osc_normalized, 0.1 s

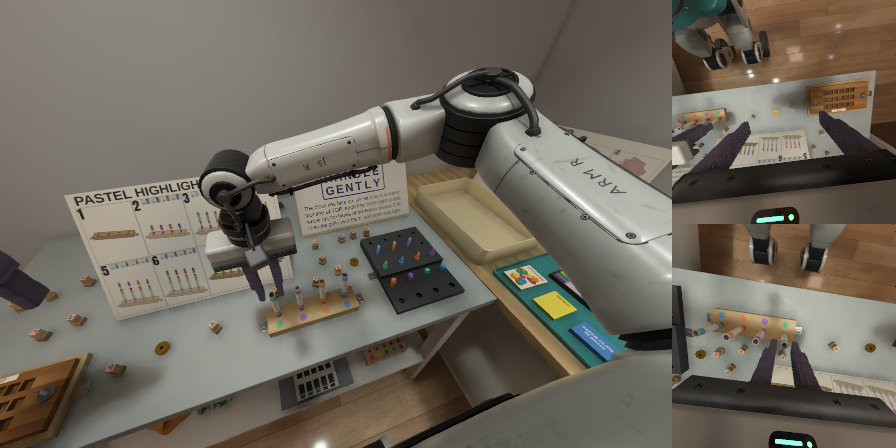R 428 18 904, 0 0 -100, 2 100 0, 26. L 380 315 1093, 0 0 -100, 0 100 0, 128. Base. Head -19 42. Camera 149 -27 1312, 70 -24 -67, -33 -95 0

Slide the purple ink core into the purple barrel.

[0.011, -0.052, 0.033, 0.000, 0.000, 0.000, 0.60, 0.000, 0.000, 0.000, 0.000, 0.000, 0.000, -1.00, 0.000, 0.000, 0.000, 0.000, 0.000]
